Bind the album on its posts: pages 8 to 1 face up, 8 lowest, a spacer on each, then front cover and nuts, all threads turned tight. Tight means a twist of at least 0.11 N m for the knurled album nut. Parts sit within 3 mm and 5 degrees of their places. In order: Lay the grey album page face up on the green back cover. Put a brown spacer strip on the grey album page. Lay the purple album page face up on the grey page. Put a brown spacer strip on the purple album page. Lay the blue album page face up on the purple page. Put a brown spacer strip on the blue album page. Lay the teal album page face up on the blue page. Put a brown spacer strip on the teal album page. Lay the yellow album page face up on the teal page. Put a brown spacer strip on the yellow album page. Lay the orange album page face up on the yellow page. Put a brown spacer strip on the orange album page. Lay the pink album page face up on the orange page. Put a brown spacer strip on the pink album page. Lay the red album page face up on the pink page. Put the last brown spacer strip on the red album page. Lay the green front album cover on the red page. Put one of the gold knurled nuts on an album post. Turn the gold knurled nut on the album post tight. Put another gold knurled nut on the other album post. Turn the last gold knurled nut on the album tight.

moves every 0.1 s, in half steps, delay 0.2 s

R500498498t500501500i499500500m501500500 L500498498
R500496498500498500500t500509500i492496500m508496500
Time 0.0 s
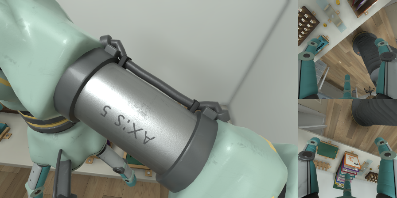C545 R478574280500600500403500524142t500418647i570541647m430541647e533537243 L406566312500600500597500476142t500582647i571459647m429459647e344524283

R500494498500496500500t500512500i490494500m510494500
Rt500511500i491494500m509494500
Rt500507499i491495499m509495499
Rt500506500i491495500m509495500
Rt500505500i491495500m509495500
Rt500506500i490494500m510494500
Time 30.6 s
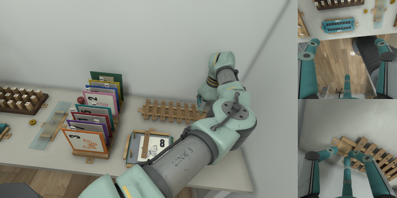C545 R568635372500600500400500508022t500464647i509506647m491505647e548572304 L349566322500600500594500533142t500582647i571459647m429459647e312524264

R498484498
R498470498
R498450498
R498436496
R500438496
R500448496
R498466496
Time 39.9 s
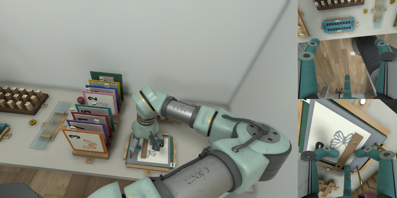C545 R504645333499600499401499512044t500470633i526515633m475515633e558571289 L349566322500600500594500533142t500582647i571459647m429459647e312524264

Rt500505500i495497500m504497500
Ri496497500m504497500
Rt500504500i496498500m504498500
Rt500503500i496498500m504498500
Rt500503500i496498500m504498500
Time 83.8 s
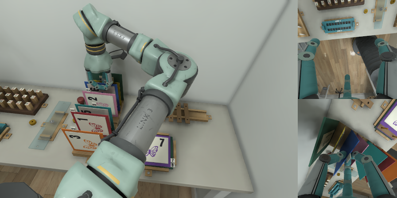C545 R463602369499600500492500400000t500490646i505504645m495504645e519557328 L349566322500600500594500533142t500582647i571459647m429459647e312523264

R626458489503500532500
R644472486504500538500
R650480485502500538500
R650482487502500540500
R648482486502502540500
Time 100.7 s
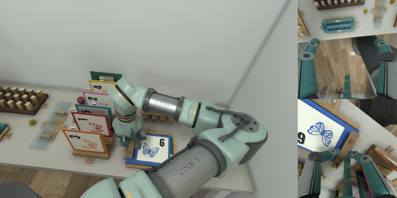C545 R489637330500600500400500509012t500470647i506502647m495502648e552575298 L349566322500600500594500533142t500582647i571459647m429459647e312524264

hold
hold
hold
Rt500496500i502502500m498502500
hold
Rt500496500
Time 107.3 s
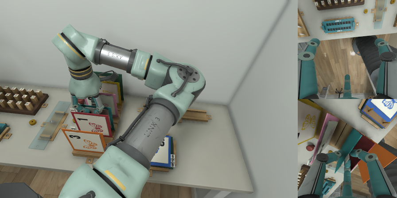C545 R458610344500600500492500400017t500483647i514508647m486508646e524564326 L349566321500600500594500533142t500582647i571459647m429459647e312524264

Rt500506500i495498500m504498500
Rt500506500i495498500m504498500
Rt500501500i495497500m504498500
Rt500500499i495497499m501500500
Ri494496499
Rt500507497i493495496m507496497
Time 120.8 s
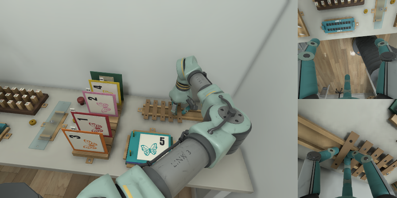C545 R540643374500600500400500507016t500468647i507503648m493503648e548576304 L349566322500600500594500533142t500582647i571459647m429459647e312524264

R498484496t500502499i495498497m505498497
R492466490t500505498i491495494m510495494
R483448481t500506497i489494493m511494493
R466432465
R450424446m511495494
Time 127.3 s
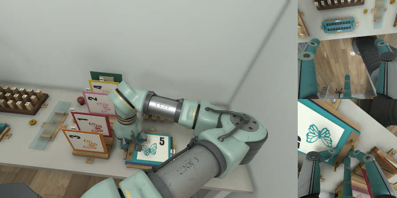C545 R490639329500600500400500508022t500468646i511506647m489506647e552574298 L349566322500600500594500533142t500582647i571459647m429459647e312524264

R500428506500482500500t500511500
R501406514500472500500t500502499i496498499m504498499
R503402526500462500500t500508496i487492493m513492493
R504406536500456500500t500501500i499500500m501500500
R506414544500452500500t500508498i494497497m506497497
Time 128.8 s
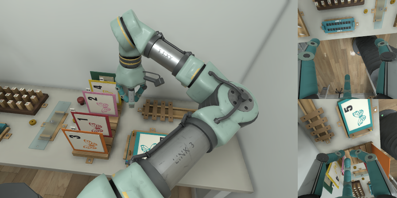C545 R491599350500600500423500436016t500484647i513508647m487508647e543561310 L349566321500600500594500533142t500582647i571459647m429459647e312524264

R431494561502448500500
R427498559502448500500
R427500561502448500500
R427500559502450500500
R427500561502450500500
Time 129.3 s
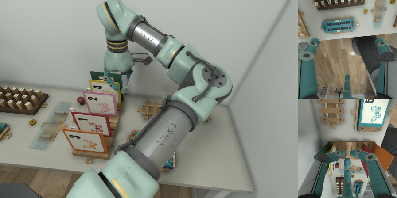C545 R479597363500600500450500413016t500484647i514508647m487508647e530557321 L349566322500600500594500533142t500582647i571459647m429459647e312524264

R425498559500450500500
R429498559500450500500
R442500547502460500500
R459504532502472500500
R477504515502484500500
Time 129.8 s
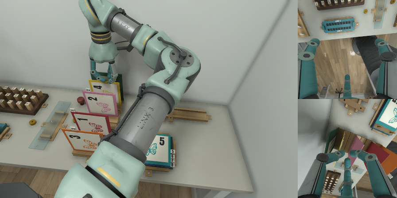C545 R465598375500600499482499402016t500484647i514508647m487508647e515554330 L349566322500600500594500533142t500582647i571459647m429459647e312524264

hold
hold
hold
hold
hold
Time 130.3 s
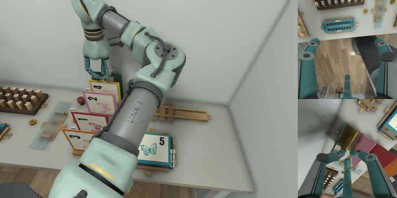C545 R461599378500600500492500400016t500484647i514508647m487508647e512554331 L349566322500600500594500533142t500582647i571459647m429459647e312524264

hold
R500506498
R500516498
R500528498
R500538496
R500542496
R500542496
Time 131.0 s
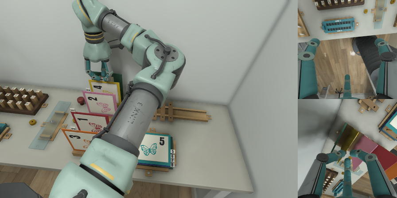C545 R461602378500600500492500400016t500484647i514508647m487508647e512556331 L349566321500600500594500533142t500582647i571459647m429459647e312524264

R500534498
R500526498
hold
hold
hold
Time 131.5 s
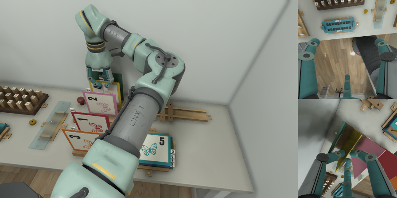C545 R461609378500600500492500400015t500485647i514508647m487508647e513560332 L349566321500600500594500533142t500582647i571459647m429459647e312524264

hold
Rt500504500i496498500m504497500
Rt500505500i495497500
Rt500505500m505497500
R500498496t500499500i495497500m501499500
Ri494496499
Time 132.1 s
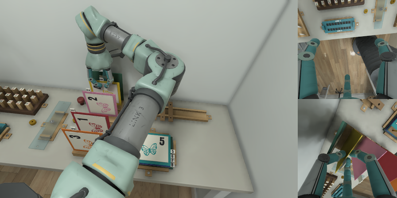C545 R461610378500600500492500400009t500488647i511507647m489506647e513561332 L349566322500600500594500533142t500582647i571459647m429459647e312524264

Rt500499499i494496499
Rt500507497i492495495m509495495
Rt500519491i480488484m522487485
Rt500527483i470482471m531482473
Rt500528481i469480469m531481471
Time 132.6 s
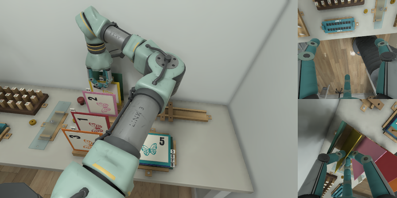C545 R461610378500600500492500400002t500488646i505504646m493505646e513561331 L349566321500600500594500533142t500582647i571459647m429459647e312524264

R500494496
R500480496
R500460496
R504432498500500502500
R514412495500500504500
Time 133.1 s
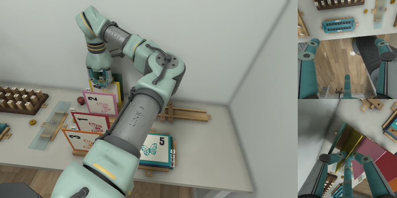C545 R461608378500600500492500400000t500490646i505504646m494504645e513560331 L349566322500600500594500533142t500582647i571459647m429459647e312524264

R550416494501500514500
R590432490501500524500
R626454489501500532500
R644470486504500536500
R650478485504500538500
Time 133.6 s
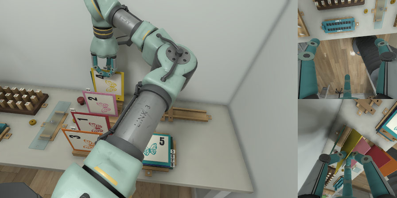C545 R471594377490600501492500400000t500490646i505504646m494504645e523554326 L349566321500600500594500533142t500582647i571459647m429459647e312524264

R650480485504500540500
R650480485502500540500
R645482484502502540500
R627488478494510536500
R603494471486518535500
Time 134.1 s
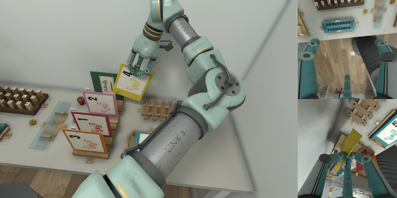C545 R502590375462592503492499400000t500490646i505504646m495504645e542559310 L349566322500600500594500533142t500582647i571459647m429459647e312524264

R573502465475524529500
R548506462469528525500
R534510458467528523500
R528510459465530522500i470481470
R528512459465530522500
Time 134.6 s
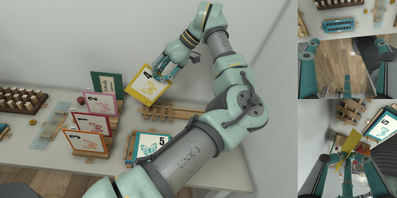C545 R515591368444583496477480405000t500490646i505504646m495504645e549562303 L349566322500600500594500533142t500582647i571459647m429459647e312524264

R526510459465530522500
R526512459465530522500t500527481
R526512459465530522500
R526512459465530522500
R524512457465530522500
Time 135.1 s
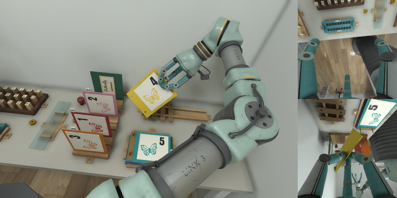C545 R520594361432573490465457417000t500490645i505504646m494504645e553565298 L349566322500600500594500533142t500582647i571459647m429459647e312524264

R524516455465530524500
R520520453465530524500i470481469
R518528449465530524500
R514532445463530522500
R509538442463530522500i470481470
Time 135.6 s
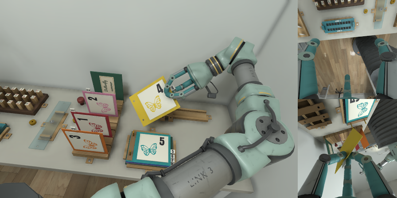C545 R524597353420559490459433438000t500490645i504504645m494504645e557567290 L349566322500600500594500533142t500582647i571459647m429459647e312524264

R505542438463530522500
R503546436465530524500
R503548434465530524500
R503548436465530522500
R503548436465530522500e518498443
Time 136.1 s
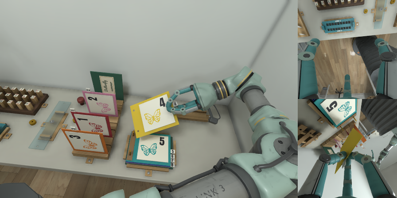C545 R525606342410544494461415465000t500490645i504504645m494504645e563568277 L349566321500600500594500533142t500582647i571459647m429459647e312524264

R503548436465530522500e516498445
R503550436465530522500e514502451
R501550442469526519500
R500550450475522515500
R499542466484514511500
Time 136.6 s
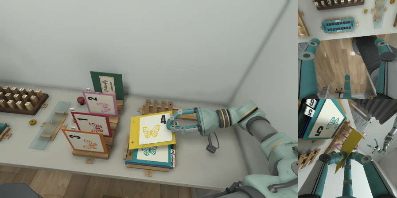C545 R526616329404529505471404496000t500490645i504504645m494504645e566567266 L349566321500600500594500533142t500582647i571459647m429459647e312524264

R499530482
R500516492
hold
hold
hold
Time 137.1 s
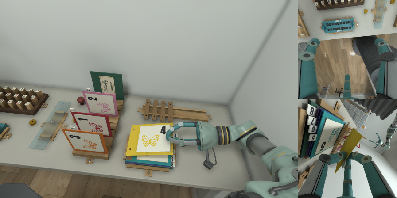C545 R526622327404526508475403502000t500490645i504504645m494504645e566567265 L349566322500600500594500533142t500582647i571459647m429459647e312524264

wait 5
R498500498
R496502498
R496508498
R498510498
R498512498
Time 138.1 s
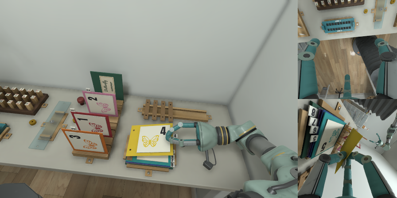C545 R525623326404526508474403502000t500490645i504504645m494504645e566568265 L349566322500600500594500533142t500582647i571459647m429459647e312524264

R500514498
R500518496
R500524496
R500526496
R500524498
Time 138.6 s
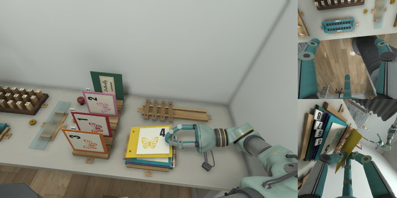C545 R525626326404526508475403502000t500490645i504504645m494504645e565568267 L349566322500600500594500533142t500582647i571459647m429459647e312524264

R500516498
hold
hold
R500498496500500498500
hold
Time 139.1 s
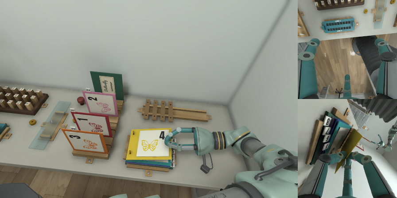C545 R526630326404526508475403502000t500490645i504504645m494505645e565569270 L349566322500600500594500533142t500582647i571459647m429459647e312524264

hold
R500496498500500500500t500511493i486490489m514491491
Rt500490497i504500501m497500501
hold
Rt500490497i503501501m498501501
Rt500487498m499501501
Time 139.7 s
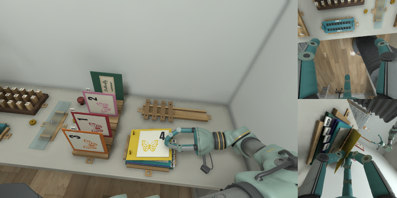C545 R526630326404526508474403502009t500481643i508504646m492504646e565569270 L349566322500600500594500533142t500582647i571459647m429459647e312524264

Rt500484502
Rt500490503
Rt500496503
hold
hold
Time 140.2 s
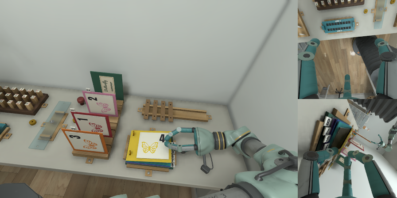C545 R526630326404526508474403502020t500465645i509504647m491505647e565569270 L349566322500600500594500533142t500582647i571459647m429459647e312524264

R506498498500500492500
R516498497499500482500
R532498495499500470500
R542496494496500458500
R540490500496500452500
R532482509496500448500
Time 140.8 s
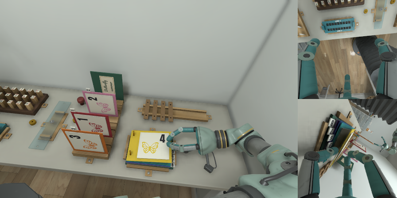C545 R529630326408538508462407503020t500466646i509504647m491505647e565567266 L349566322500600500594500533142t500582647i571459647m429459647e312524264

R517472519498500446500
R507466532498500446500e501480486
R498468548498500446500t500499501
R493476562498502446500
R490488581498502448500
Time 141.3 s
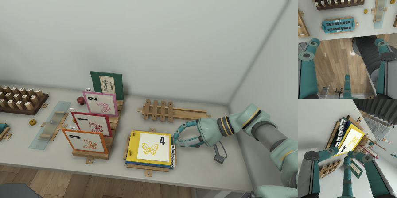C545 R534627330427568506433426505020t500465646i509504647m491505647e566562261 L349566321500600500594500533142t500582647i571459647m429459647e312524264

R486498593498502448500
R484504601496502448500
R485508605496500446500
R485510607498500446500
R485512607498500446500
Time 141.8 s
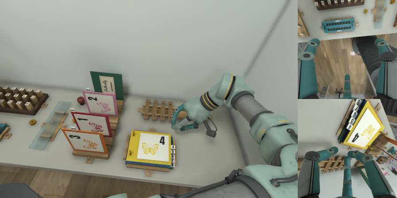C545 R533627348455589503411454507021t500465646i509504647m491505647e563565276 L349566322500600500594500533142t500582647i571459647m429459647e312524264

R485512605498502446500
R484512603498502448500e431534623
R486518595498502452500e427526613
R487524579498500458500e432520593
R492524552
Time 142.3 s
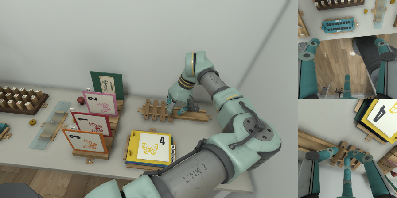C545 R531631368487599500401487509021t500465646i509504647m491505647e552573298 L349566322500600500594500533142t500582647i571459647m429459647e312524264

R495522526501500484500
hold
hold
hold
hold
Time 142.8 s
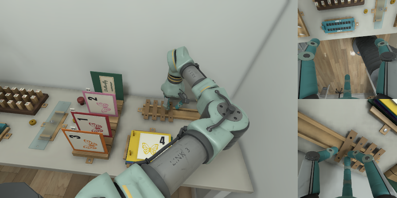C545 R531635375500600500400500509021t500465646i509504647m491505647e547575306 L349566321500600500594500533142t500582647i571459647m429459647e312524264

hold
hold
hold
R498504496
R498512496500498500500
R498520498
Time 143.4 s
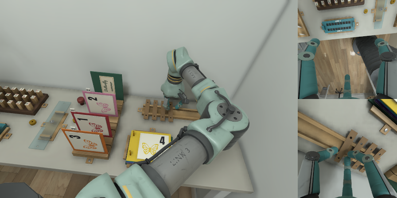C545 R531636375500600500400500509021t500465646i509504647m491505647e547575306 L349566322500600500594500533142t500582647i571459647m429459647e312524264

R498524498
R498524498
R498522498
R498518498
R500514498
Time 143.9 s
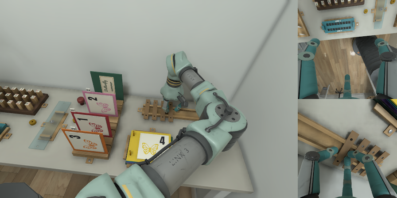C545 R531641375500600500400500508021t500465646i509504647m491505647e546577306 L349566322500600500594500533142t500582647i571459647m429459647e312524264

R500510496
hold
hold
hold
R498496498
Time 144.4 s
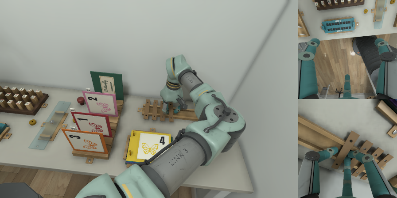C545 R531643375500600500400500508021t500465646i509504647m491505647e546578306 L349566322500600500594500533142t500582647i571459647m429459647e312524264

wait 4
R498494498
hold
hold
hold
Rt500504500i496498500m504498500
Rt500505500i495498500
Rt500505500m504497500
Rt500505500
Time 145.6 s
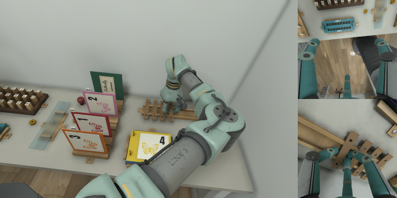C545 R530643375500600500400500508015t500469646i507503648m493504647e546577306 L349566322500600500594500533142t500582647i571459647m429459647e312524264

R500492496t500501500i496498498m504498498
R498484496t500504498i492496495m508496495
R496470490t500506497i489494493m510494493
R487454483m510495494
R477438467t500507498
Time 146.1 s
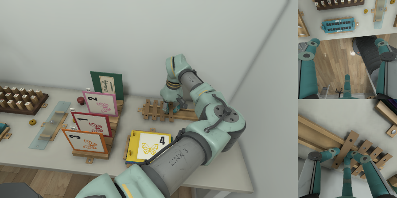C545 R530640375500600500400500508013t500470646i506502647m494502647e546577306 L349566322500600500594500533142t500582647i571459647m429459647e312524264

R462428450
R447436428
R432454411
R423474397
R419488391
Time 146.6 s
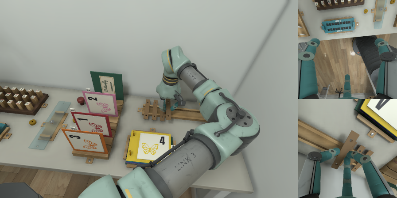C545 R521630364500600501400500508012t500470646i506502647m494502647e551573300 L349566321500600500594500533142t500582647i571459647m429459647e312524264

R417496390
R415500388
R415500388
R417500390
R426504399
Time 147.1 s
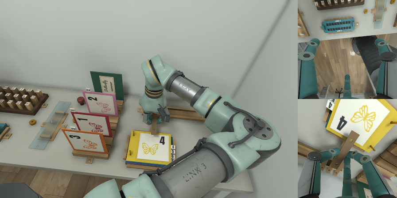C545 R507629345500600501400500508012t500470646i506502647m494502647e555571294 L349566322500600500594500533142t500582647i571459647m429459647e312524264

R436506415
R455508440
R470506461
hold
hold
